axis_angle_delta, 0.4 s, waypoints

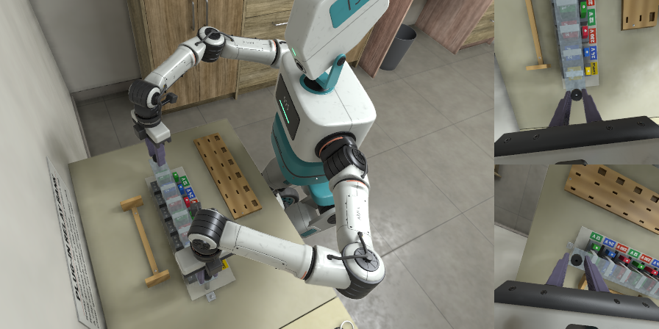R 545 10 117, 0 0 -100, -49 87 0, 38. L 441 405 117, 0 1 -100, -96 -30 0, 26. Base. Camera 478 678 952, -20 -57 -80, -97 21 10

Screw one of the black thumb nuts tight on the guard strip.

right rotation: 0.00 0.00 -1.00 5.5; gripper: 1.6
left position: 0.0 0.0 -0.1; rotation: 0.00 -0.02 -1.00 5.2; gripper: 1.6
base: 0.0 0.0 0.0
